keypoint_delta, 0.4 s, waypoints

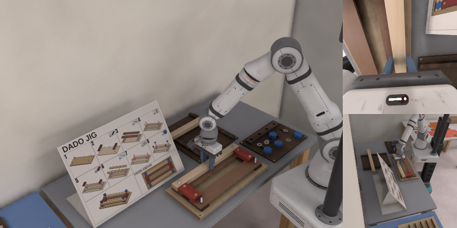R 111 1023 1173, 0 100 0, -67 0 74, 32. Base. Camera 1922, -2 55 84, 100 4 0

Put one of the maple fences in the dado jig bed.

R500500500509500490491500510 B500500500
